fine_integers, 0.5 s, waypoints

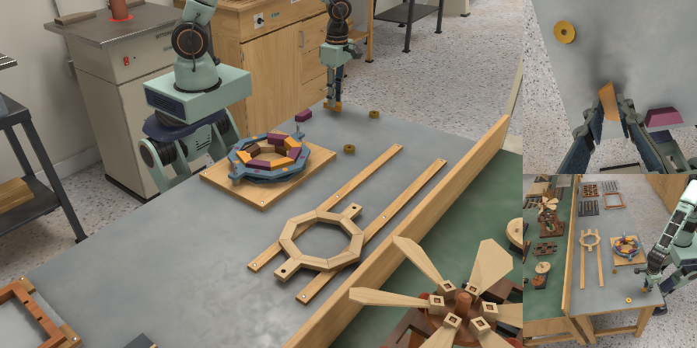R 333 297 49, 0 -1 -100, 10 -99 1, 23. Base. Camera 1081 -785 662, -59 58 -56, 73 68 -5
33324,29746,4939,31281,1559,35,2269,0,0,0

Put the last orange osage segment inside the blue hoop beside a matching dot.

33178,16200,8421,29631,-10116,60,1190,24,-24,0
